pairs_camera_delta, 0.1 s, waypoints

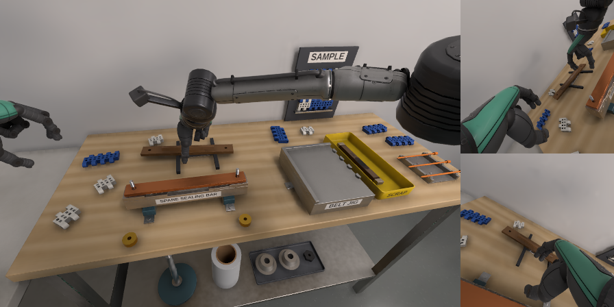R -116 -11 545, -20 79 59, -12 -61 78, 58, tips 15 10 124, 23 83 125, 7 83 125, -10 40 63, -21 39 59. L -367 -12 404, 9 52 85, -31 82 -48, 50, tips 15 -14 124, 24 -79 125, 6 -80 126, -10 -40 66, -21 -39 59. Base. Head -12 31. Camera 1302, 3 -78 -63

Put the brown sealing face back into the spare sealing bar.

R: position x=-21 y=-19 z=+87 rotation rx=+0.2 ry=+0.0 rz=+0.8 grip=-1 thumb thumb_x=+0 thumb_y=+1 thumb_z=+0 index index_x=+0 index_y=+0 index_z=+0 middle middle_x=+0 middle_y=+0 middle_z=+0 ring ring_x=+0 ring_y=+0 ring_z=+3 little little_x=+0 little_y=+0 little_z=-1 | L: position x=+0 y=+1 z=+1 rotation rx=-0.4 ry=-0.2 rz=-0.2 grip=-1 thumb thumb_x=+0 thumb_y=+0 thumb_z=+0 index index_x=+0 index_y=+0 index_z=+0 middle middle_x=+0 middle_y=+0 middle_z=+0 ring ring_x=+0 ring_y=+0 ring_z=+0 little little_x=+0 little_y=+0 little_z=+0 | base forward=+0 left=+0 turn_left=+0.0 | head pan=+0.4 tilt=+0.2
